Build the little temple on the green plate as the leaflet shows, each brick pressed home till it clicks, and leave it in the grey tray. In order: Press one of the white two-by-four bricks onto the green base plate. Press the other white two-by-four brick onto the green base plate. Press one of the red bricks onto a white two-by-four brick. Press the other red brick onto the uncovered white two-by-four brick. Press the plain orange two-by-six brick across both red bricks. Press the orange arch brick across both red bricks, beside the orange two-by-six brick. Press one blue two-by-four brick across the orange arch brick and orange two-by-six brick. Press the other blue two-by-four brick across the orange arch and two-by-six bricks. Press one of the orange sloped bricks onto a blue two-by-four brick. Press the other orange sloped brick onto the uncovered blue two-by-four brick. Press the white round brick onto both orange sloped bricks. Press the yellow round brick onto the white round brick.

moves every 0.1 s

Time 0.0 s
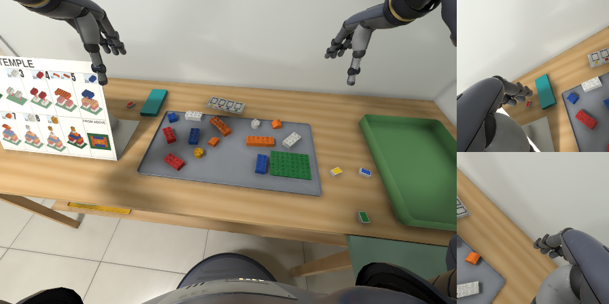C554 R564559357500600500493500600096t515488623i521606624m504606625r487607622l472604602e617558292 L436551344500600500507500400096t515512623i521394624m504394625r487393622l472396602e376539282

hold
R500498500 L500498500
R500493500e500493500 L500493500e500493500
R500486500e500486500 L500486500e500486500
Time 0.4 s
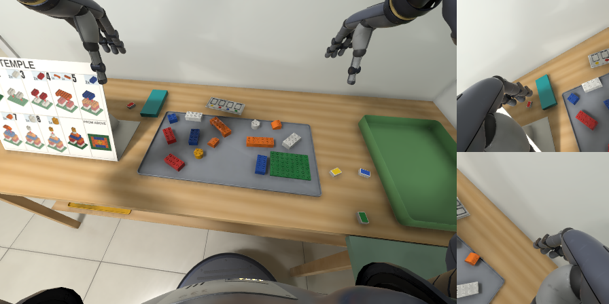C554 R563559357500600500493500600096t515488623i521606624m504606625r487607622l472604602e617558292 L436550344500600500507500400096t515512623i521394624m504394625r487393622l472396602e376539282

R500480499e500481500 L500480499e500481500
R500475499e499478501 L500476499e501478501
R500474500e499476502 L500474500e501477501
R500479500e500479500 L500479500e500479500
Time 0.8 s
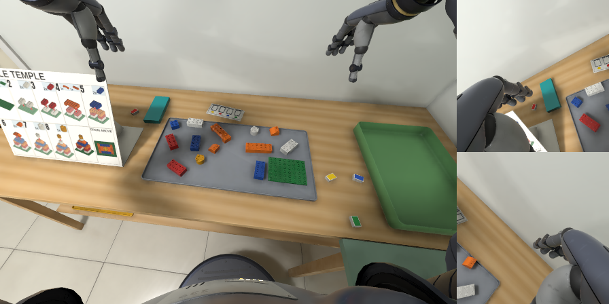C554 R564557357500600500493500600096t515488623i521606624m504606625r487607622l472604602e617558293 L436549344500600500507500400096t515512623i521394624m504394625r487393622l472396602e376539283

R500480500e500480500 L500480500e500480500
R500479500e500480500 L500479500e500480500
R500479500e500480500 L500479500e500480500
R500481500e500480500 L500480500e500480500
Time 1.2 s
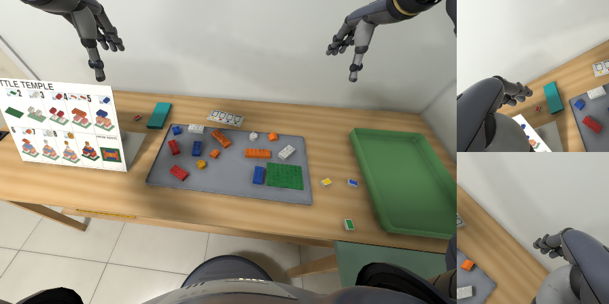C554 R564557357500600500493500600096t515488623i521606624m504606625r487607622l472604602e617558293 L436549344500600500507500400096t515512623i521394624m504394625r487393622l472396602e376539283

R500481500e500481500 L500481500e500480500
R500481500e500480499 L500481500e500480500
R500479499e500479500 L500479500e500479500
R500480499e500480499 L500480499e500480500
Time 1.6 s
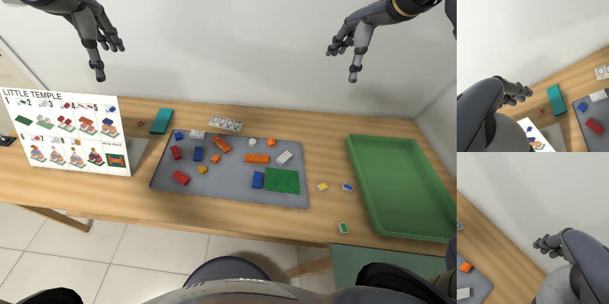C554 R564557357500600500493500600096t515488623i521606624m504606625r487607622l472604602e617558293 L436549344500600500507500400096t515512623i521394624m504394625r487393622l472396602e376539282

R500482500e501480499 L500483499e499481499
R500487500e502483498 L500487500e498483498
R500493500e502492498 L500493500
Re500498500 Le500498500
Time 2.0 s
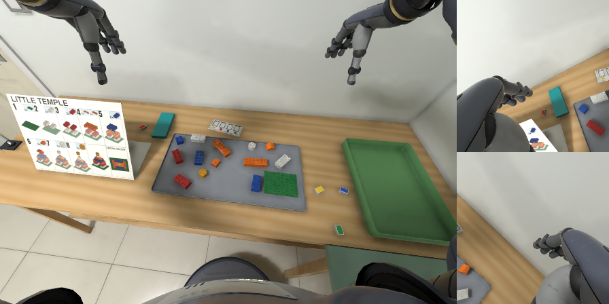C554 R564559357500600500493500600096t515488623i521606624m504606625r487607622l472604602e617557292 L436550344500600500507500400096t515512623i521394624m504394625r487393622l472396602e376538282

hold
hold
hold
hold
B500500495
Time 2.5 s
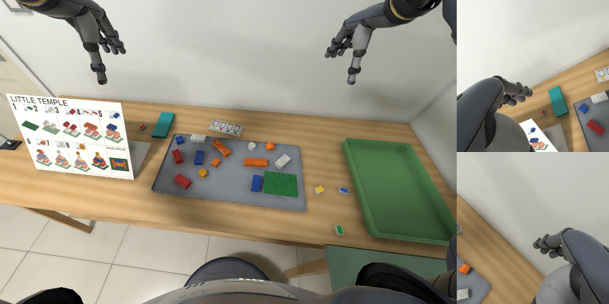C554 R564559357500600500493500600096t515488623i521606624m504606625r487607622l472604602e617557292 L436550344500600500507500400096t515512623i521394624m504394625r487393622l472396602e376538282

B500500483
B500500467
R503500499 L503499501 B500500453
B500500442
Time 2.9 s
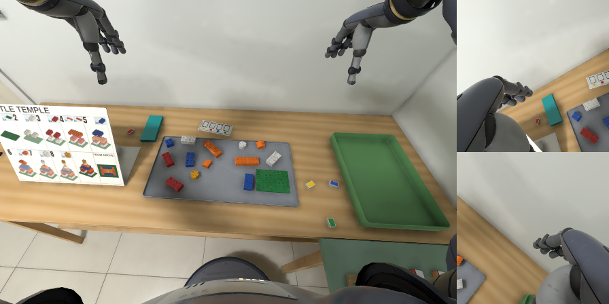C554 R564558357501600500493500600096t515488623i521606624m504606625r487607622l472604602e618557292 L437550344500600500507500400096t515512623i521394624m504394625r487393622l472396602e377538282

B500500435
R501500499 L501500499 B500500431
B500500430
B500500432
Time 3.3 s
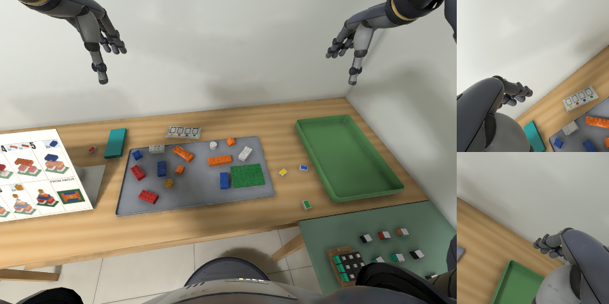C554 R564559357500600500493500600096t515488623i521606624m504606625r487607622l472604602e617557292 L437550344500600500507500400096t515512623i521394624m504394625r487393622l472396602e376538282

B500500438
B500500447
R499499500 B500500460
R498499500 B500500474
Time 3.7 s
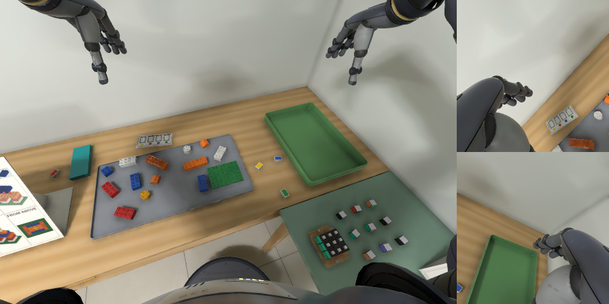C554 R564559357500600500493500600096t515488623i521606624m504606625r487607622l472604602e617557292 L437550344500600500507500400096t515512623i521394624m504394625r487393622l472396602e376538282

R497499500 L497500499 B500500489
R497500501
hold
L499500500
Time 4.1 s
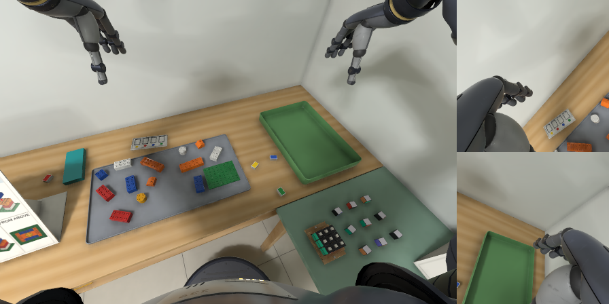C554 R564559357500600500493500600096t515488623i521606624m504606625r487607622l472604602e617557292 L436550344500600500507500400096t515512623i521394624m504394625r487393622l472396602e376538282

hold
hold
hold
hold
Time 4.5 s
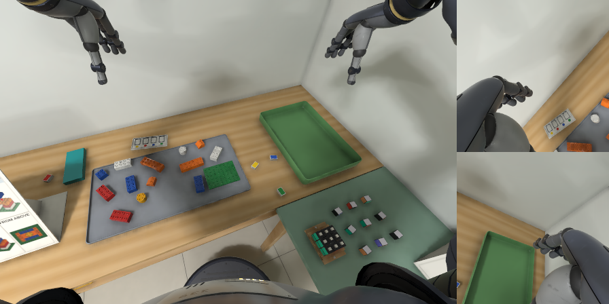C554 R564559357500600500493500600096t515488623i521606624m504606625r487607622l472604602e617557292 L436550344500600500507500400096t515512623i521394624m504394625r487393622l472396602e376538282

hold
Li501500500r500507501l500501501
Li502500500m501500500r500533498l502518507
Lm502500500r501561474l505549500
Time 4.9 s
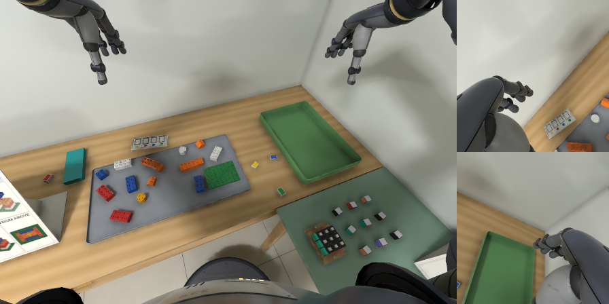C554 R564559357500600500493500600096t515488623i521606624m504606625r487607622l472604602e617557292 L436550344500600500507500400096t515512623i522395624m505394625r488418621l473408608e376538282

Li502500500r502553453l507562474
Lr499527452l504541454
Lr501506475l501514463
Ll500500482
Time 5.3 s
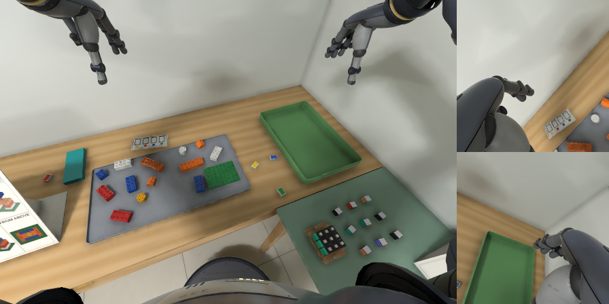C554 R564559357500600500493500600096t515488623i521606624m504606625r487607622l472604602e617557292 L436550344500600500507500400096t515512623i524395624m506394625r489460570l478462565e376538282

Lr501500498l501500496
L499501500t500493501i500510501m500508500r500500496l501499496
L496503500t500488501i500515501m500512500r500500496
L491510501500499500500t500488501i500513500m500512500
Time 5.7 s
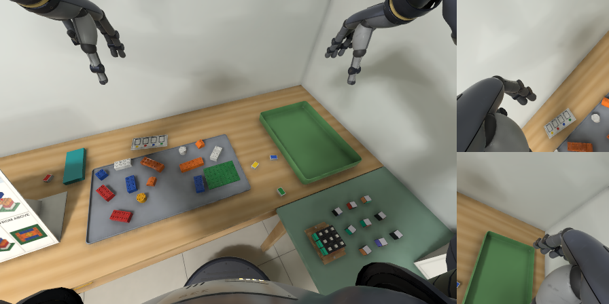C554 R564559357500600500493500600096t515488623i521606624m504606625r487607622l472604602e617557292 L435551344500600500507500400082t515503624i524407626m506403625r490460567l479461560e375539282

L485520503500497500500t500488500i500511500m500512500
L480532504500497500500t500487500i500510500m500512500
L475543505500496500500t500489500i500505500m500511500
L473549505500496500500t500495500i500504500m500505500
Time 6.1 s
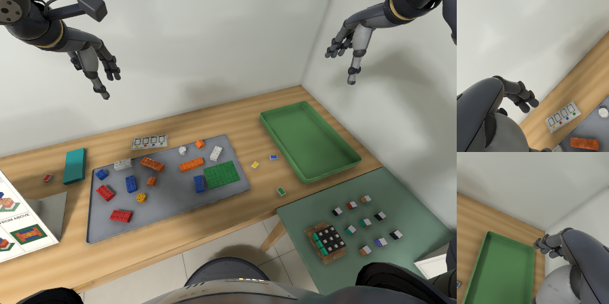C554 R564559357500600500493500600096t515488623i521606624m504606625r487607622l472604602e617557292 L426567346500600500513500401056t515489624i524417625m506418625r490460566l479461559e370546276

L473552504500496500500t500499500m500501500
L474553505500496500500t500494500i500505500m500503500r500499498l500500499
L474552505501496500500t500499500i500501500m500501500r500499500l500501500e489514477
L474552505501496500500i500499500l500500501e491511479
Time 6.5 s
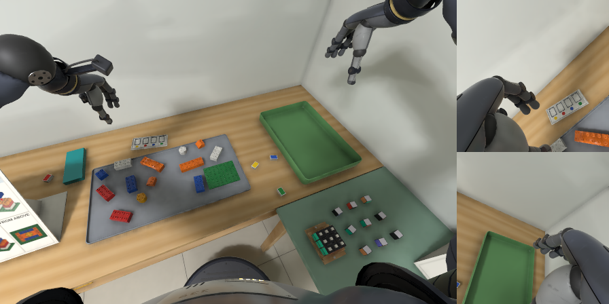C554 R564559357500600500493500600096t515488623i521606624m504606625r487607622l472604602e617557292 L414590349500600500518500402051t515486624i524421625m506420625r490459566l479461559e365554266

L473552505500496500500r500500501
L473553505500496500500
L473553505500496500500
L474552505500496500500
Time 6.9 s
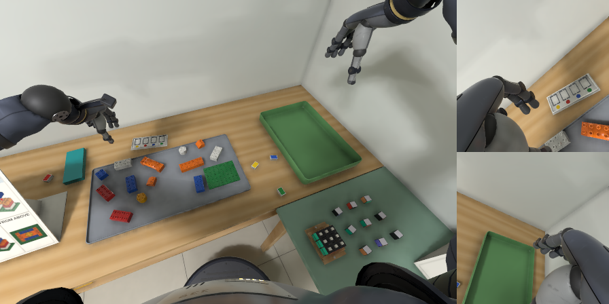C554 R564559357500600500493500600096t515488623i521606624m504606625r487607622l472604602e617557292 L402613351500600499524499403053t515487624i524419625m506419625r490459566l478461560e363560260

L474552504501495500500
L474552504501495500500
L475553504500496500500e503513502
L479550504500497500500e504512505
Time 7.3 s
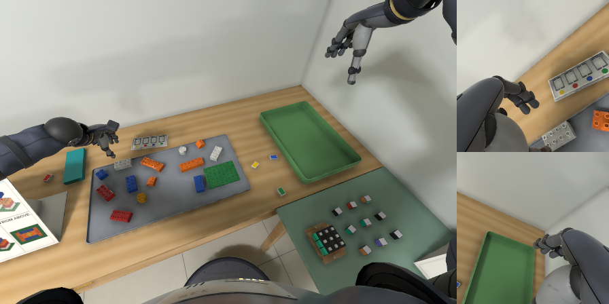C554 R564559357500600500493500600096t515488623i521606624m504606625r487607622l472604602e617557292 L391637353501600499530499405053t515487624i524419625m506419625r490459566l478461560e364566259

L485545503e505513506
L491535502501499501500
L497523501
L500512500
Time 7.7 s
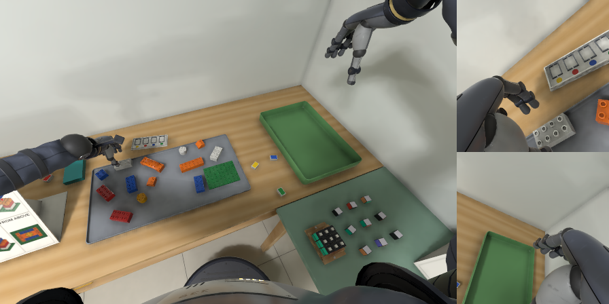C554 R564559357500600500493500600096t515488623i521606624m504606625r487607622l472604602e617557292 L388651353500600500532500405053t515487624i524419625m506419625r490459566l478461560e366571261

L500505499
hold
hold
L500499500
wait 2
L500499500
hold
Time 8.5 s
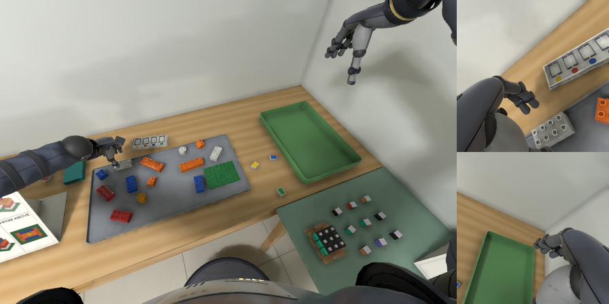C554 R564559357500600500493500600096t515488623i521606624m504606625r487607622l472604602e617557292 L388651353500600500532500405053t515487624i524419625m506419625r490459566l478461560e366571261

hold
hold
L500510501t500495500i500505500m500505500
L501520502
L501522501499499500500t500495500i500505500m500505500
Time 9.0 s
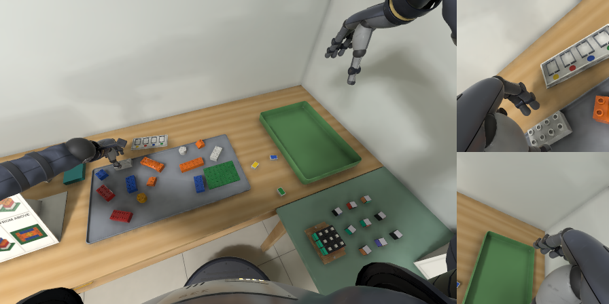C554 R564559357500600500493500600096t515488623i521606624m504606625r487607622l472604602e617557292 L388655354500600500531500405046t515484624i524423626m506423625r490459566l478461560e367574262

L500517501t500496500i500505500m501505500
L500511500500500500500t500496500i500505500m501505500
L500505499t500496500i500505500m500505500
Lt500496500i500506500m500505500
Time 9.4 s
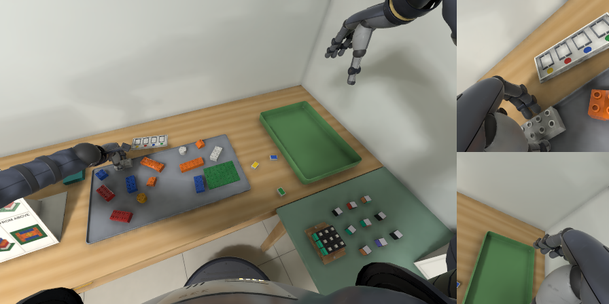C554 R564559357500600500493500600096t515488623i521606624m504606625r487607622l472604602e617557292 L388660354500600500532500405035t515479624i524429626m507429625r490459566l478461560e368576264

L500501500t500496500i500506500m500505500
Lt500495500i500506500m500505500
Lt500499500i500501500m500501500
Lt501490498i499504499m500504498r500500499l500500499
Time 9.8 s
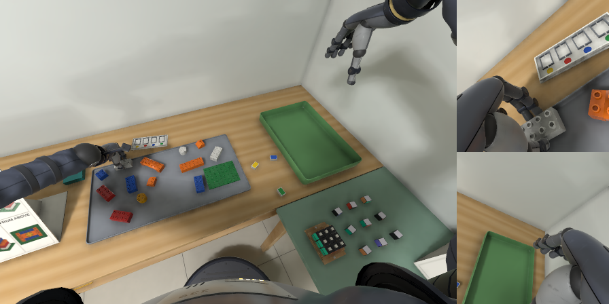C554 R564559357500600500493500600096t515488623i521606624m504606625r487607622l472604602e617557292 L388661354500600500532500405029t515477625i524434626m507432626r490459566l478461560e368576264

Lt501480494i498509497m499509496r500500497l501500497
Lt502474492i498513496m499513495
L500499500r500500497l501499497
L500496500i499515496m500514495r500500497
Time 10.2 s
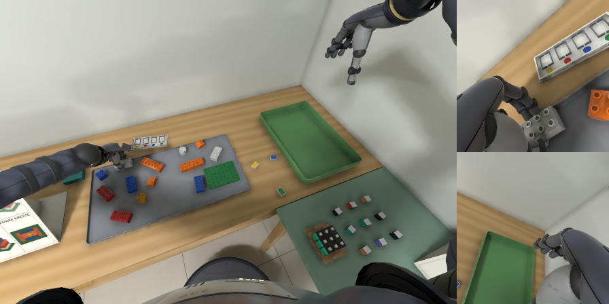C554 R564559357500600500493500600096t515488623i521606624m504606625r487607622l472604602e617557292 L388661354500600500532500405026t516475624i523434626m506433625r490460563l479460557e368576264

L502491499500501500500r500500497l500500498
L511483498500505500500t502475492m499512495r500500497l500500498
L522477497500511500500
L538473495500518500500r500499497l500499498e496488499
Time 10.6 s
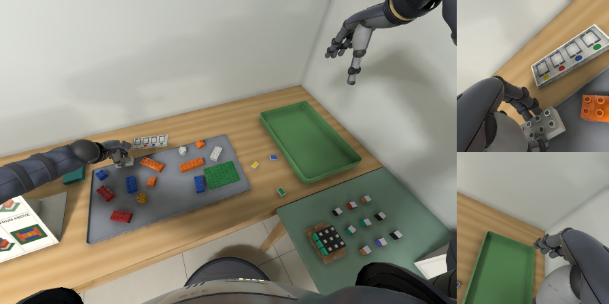C554 R564559357500600500493500600096t515488623i521606624m504606625r487607622l472604602e617557292 L393654353500600500524500403026t515475624i524435626m506434625r490460560l479460554e367573262

L552474493500524500500e497487502
L560478491500528500500r500499498l500499498
L564483490500531499500
L566490490500532499500r500499498l500499498
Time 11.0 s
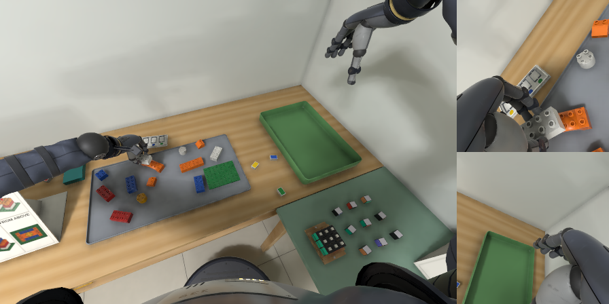C554 R564559357500600500493500600096t515488623i521606624m504606625r487607622l472604602e617557292 L418644349500600500483500401026t515475624i524435626m506434625r490459557l478459552e367570265

L566497491500531500500
L566500491500531500500e516501529
L566502491500531499500
L566506490499531499500
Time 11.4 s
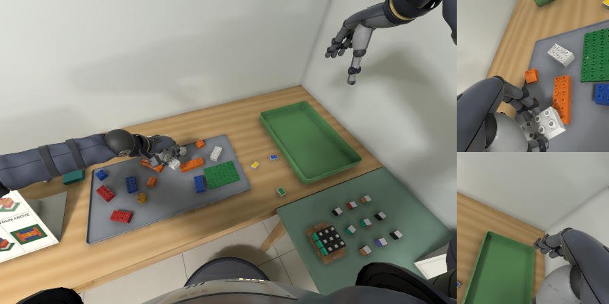C554 R564559357500600500493500600096t515488623i521606624m504606625r487607622l472604602e617557292 L447644345500600500440500420026t515475624i524435626m506434625r490458556l478458551e374571277

L565511490499531500500
L562515491500530500500
L556519492501527499500
L543519494501520499500
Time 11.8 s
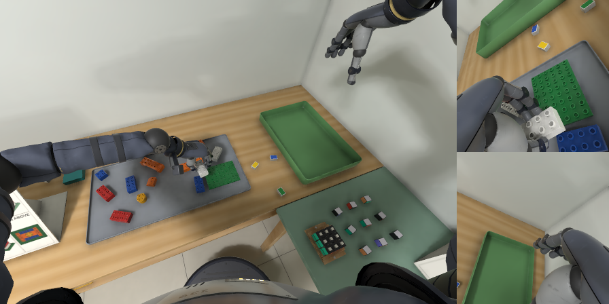C554 R564559357500600500493500600096t515488623i521606624m504606625r487607622l472604602e617557292 L474650341500600500411500454026t515475624i524435626m506434625r490458556l478458551e389576292

L528516496500514500500e524508516
L514511497500508500500e514504509
L505507499
hold
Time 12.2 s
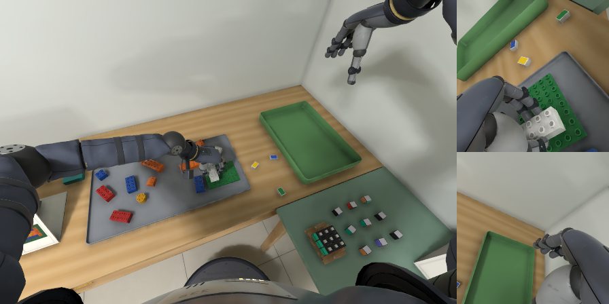C554 R564559357500600500493500600096t515488623i521606624m504606625r487607622l472604602e617557292 L482656340500600500406500466026t515475624i524435626m506434625r490458556l478458551e396578296

hold
hold
L500503499500499499500
L501506499499498498500
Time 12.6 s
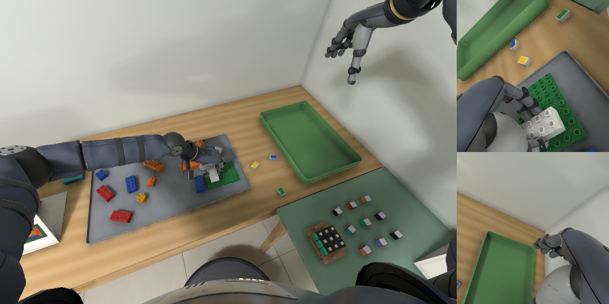C554 R564559357500600500493500600096t515488623i521606624m504606625r487607622l472604602e617557292 L482656340500600500406500466026t515475624i524435626m506434625r490458556l478458551e396579296

L501506500
L501504500
hold
hold
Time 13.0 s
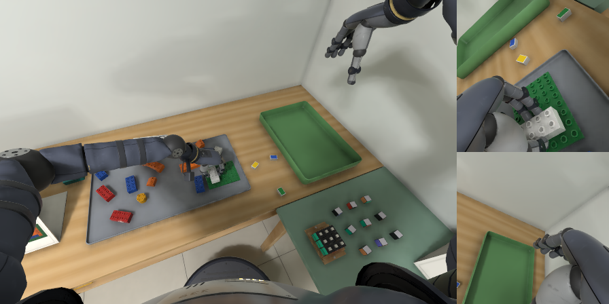C554 R564559357500600500493500600096t515488623i521606624m504606625r487607622l472604602e617557292 L483658340502600499407501464026t515475624i524435626m506434625r490458556l478458551e396580296

L499503500t503472491i497515495r499499500
L499506500t503471490i497516494m500513495
L500509500
L499512500
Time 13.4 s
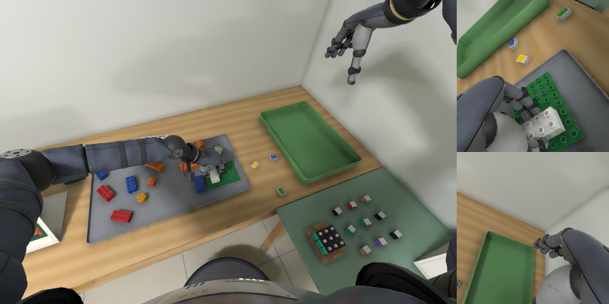C554 R564558357500600500493500600096t515488623i521606624m504606625r487607622l472604602e617557293 L483659341502600500407502464025t515476624i523436625m506435625r489457556l478458551e396581296

L499515500
L499518499t503470490i498514496m499513495
L498517499
hold
hold
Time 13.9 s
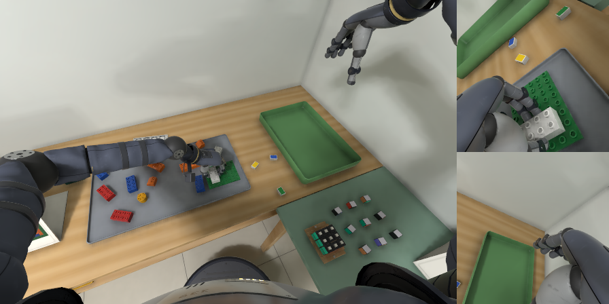C554 R564558357500600501493499600096t515488623i521606624m504606625r487607622l472604602e617557293 L483660341502600500407502464025t515476624i523436625m506436624r489457556l478458551e397582297

hold
L498511499t501484496i499507498m500506498
L498507499t500499500i500500501m500501500
L498503500t500501500i500499500m500499500
L498500500t500502500i500497500m500497500
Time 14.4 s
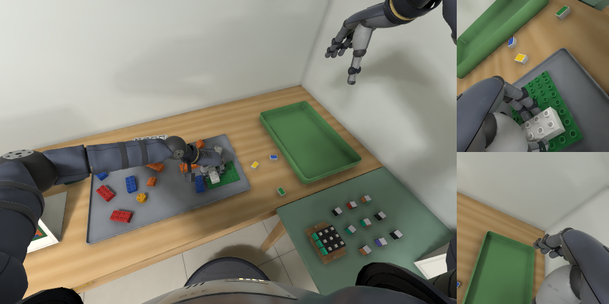C554 R564559357500600500493500600096t515488623i521606624m504606625r487607622l472604602e617557292 L483660340502600499406501465029t515478624i523435626m506434624r489457556l478458551e397581296

L498498499t500503500i500497499m500497500
L499496499t500507500i500490500m500491500r500501502l500501501
L500492500t500514500i500483500m500483501r501503503l501503503
L500486502500498500500t500520500i500477500m500477501r500502506l500501504
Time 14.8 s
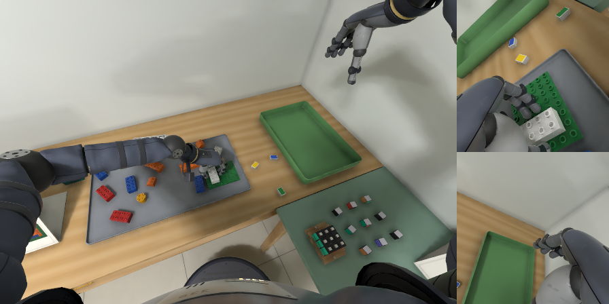C554 R564558357500600500493500600096t515488623i521606624m504606625r487607622l472604602e617557292 L483658340502600499407501464047t515486624i523424625m506424625r490459558l478460552e396581295

L500476507500494500500t500517500i500480500m500480500r500501504l501501503e496486503
L500468513500489501500m500488500l501501505e496483504
L500470522500481501500r500500502e500487505
L501478529500473500500r500500502l500500504
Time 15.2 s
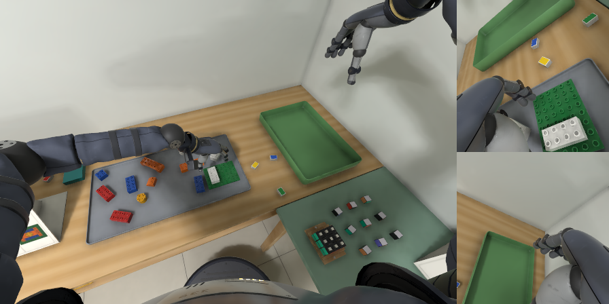C554 R564559357500600500493500600096t515488623i521606624m504606625r487607622l472604602e617557292 L483646346501600499414501449084t515503624i524404626m506404625r490460562l479461558e395575297

L502490534500469500500r500500502l500500502
L502500537500467501500r500500502
L502510535500469501500r500500502
L501517530501473501500
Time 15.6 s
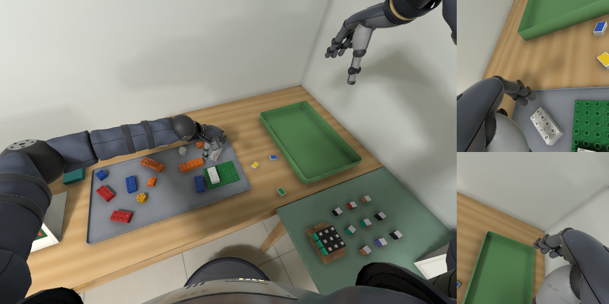C554 R564559357500600500493500600096t515488623i521606624m504606625r487607622l472604602e617557292 L483645361501600499447500415084t515503624i523404626m506404625r490460565l478461559e402579300

L501517520501481501500r500500501
L501513512500488500500
L500507505
hold
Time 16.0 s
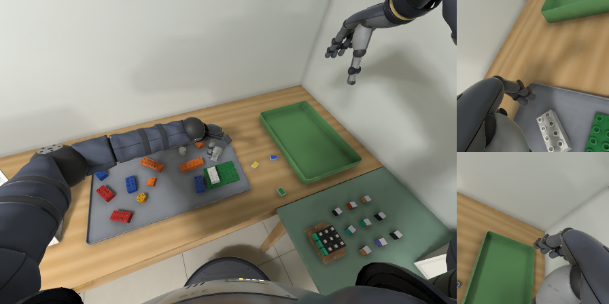C554 R564559357500600500493500600096t515488623i521606624m504606625r487607622l472604602e617557292 L483651368500600499465500406084t515503624i523404626m506404625r490460566l479461560e409584301

hold
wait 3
L500501500
hold
L500501500
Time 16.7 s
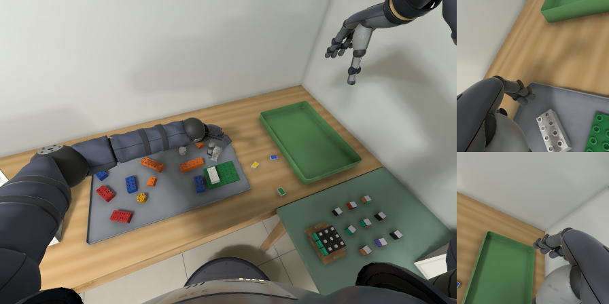C554 R564559357500600500493500600096t515488623i521606624m504606625r487607622l472604602e617557292 L483651368500600500465500406084t515503624i523404626m506404625r490460566l479461560e409584301

hold
hold
L501510499501499500500t500495500i500504500m500504500
L502520499t500494500m500505500e506507499
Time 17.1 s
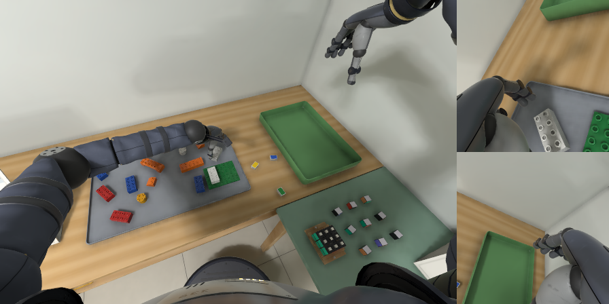C554 R564559357500600500493500600096t515488623i521606624m504606625r487607622l472604602e617557292 L484654367500600500465500406079t515500624i523406626m506406625r490460566l479461560e409586301

L501521500t500495500i500504500m500505500
L500516500t500495500i500504500m500505500
L500511499t500495500i500504500m500505500
L500505500t500495500i500504500m500505500
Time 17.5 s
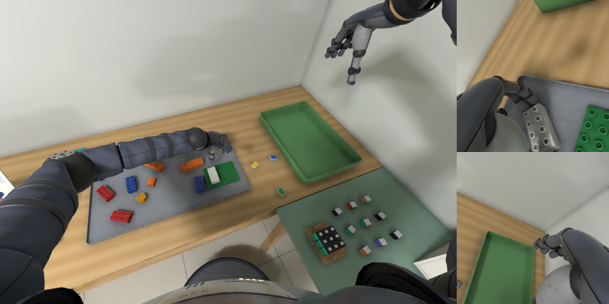C554 R564559357500600500493500600096t515488623i521606624m504606625r487607622l472604602e617557292 L484660367500600500466500406067t515494624i523411625m506412625r490460566l479461560e411588300

L500502500t500495500i500505500m500505500
Lt500495500i500505500m500505500
Lt501500500i500505500m500501500
Li501500500
Lt501489500i500503500m500505499r500500499l500500499
Lt501478498i499508499m500509498r500500497l501500497
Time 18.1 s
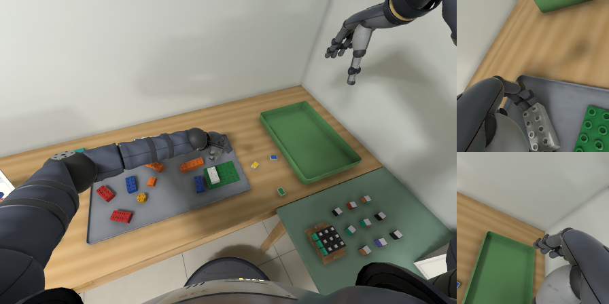C554 R564559357500600500493500600096t515488623i521606624m504606625r487607622l472604602e617557292 L484661367500600501465501406061t515491624i524415625m506415625r490460566l478461559e412589300

Lt501472496i499513499m500513497
L500499500r500500497l501499497
L500494500t501473496i499514499m500514498r500500497l501499497
L501486498500498500500
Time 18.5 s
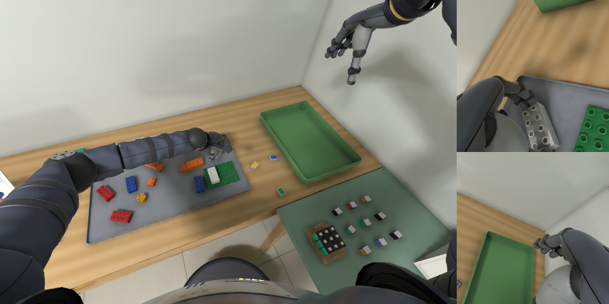C554 R564559357500600500493500600096t515488623i521606624m504606625r487607622l472604602e617557292 L484660367500600501465501406058t515489624i524416625m506416625r490460562l479460555e411588300

L504477493500493500500r500500497l500500498
L509471485500486500500
L516477474499477501500t502472495m500514497r500499497l500500498e511503503
L521487466499469501500e524511504
